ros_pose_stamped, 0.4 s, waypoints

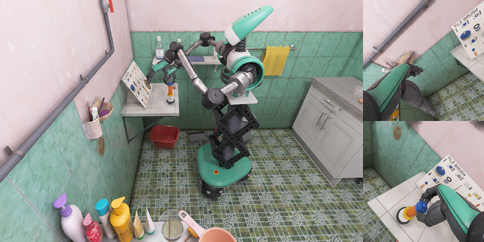R 488 -166 1008, 1 3 -100, 95 32 2, 28, tips 15 25 124, 24 68 125, 6 68 125, -10 43 56, -22 42 51. L 537 203 1196, 0 0 -100, -100 0 0, 96, tips 15 12 123, 21 -106 124, 4 -106 125, -13 -107 122, -28 -104 102. Base. Camera 435 1240 1660, -2 -81 -59, -100 2 1
right_pose: {position: {x: 0.4882, y: -0.1655, z: 1.0080}, orientation: {x: -0.585, y: -0.811, z: -0.015, w: 0.007}}
right_gripper: {position: 0.0278}
right_thumb: {thumb_x: 0.0154, thumb_y: 0.0255, thumb_z: 0.1243}
right_index: {index_x: 0.0240, index_y: 0.0684, index_z: 0.1253}
right_middle: {middle_x: 0.0057, middle_y: 0.0682, middle_z: 0.1249}
right_ring: {ring_x: -0.0102, ring_y: 0.0433, ring_z: 0.0559}
right_little: {little_x: -0.0220, little_y: 0.0416, little_z: 0.0509}
left_pose: {position: {x: 0.5373, y: 0.2029, z: 1.1957}, orientation: {x: 0.707, y: -0.707, z: -0.001, w: 0.001}}
left_gripper: {position: 0.0960}
left_thumb: {thumb_x: 0.0151, thumb_y: 0.0120, thumb_z: 0.1231}
left_index: {index_x: 0.0211, index_y: -0.1057, index_z: 0.1242}
left_middle: {middle_x: 0.0040, middle_y: -0.1062, middle_z: 0.1253}
left_ring: {ring_x: -0.0125, ring_y: -0.1069, ring_z: 0.1215}
left_little: {little_x: -0.0281, little_y: -0.1044, little_z: 0.1022}
base: {forward: 0.0000, left: 0.0000, turn_left: 0.000}

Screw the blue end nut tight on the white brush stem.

right_pose: {position: {x: 0.4898, y: -0.1626, z: 1.0065}, orientation: {x: -0.878, y: -0.478, z: -0.013, w: 0.003}}
right_gripper: {position: 0.0131}
right_thumb: {thumb_x: 0.0164, thumb_y: 0.0362, thumb_z: 0.1213}
right_index: {index_x: 0.0229, index_y: 0.0623, index_z: 0.1233}
right_middle: {middle_x: 0.0057, middle_y: 0.0630, middle_z: 0.1229}
right_ring: {ring_x: -0.0103, ring_y: 0.0435, ring_z: 0.0556}
right_little: {little_x: -0.0214, little_y: 0.0417, little_z: 0.0517}
left_pose: {position: {x: 0.5377, y: 0.2033, z: 1.1951}, orientation: {x: 0.707, y: -0.707, z: -0.001, w: 0.002}}
base: {forward: -0.0002, left: -0.0002, turn_left: 0.000}
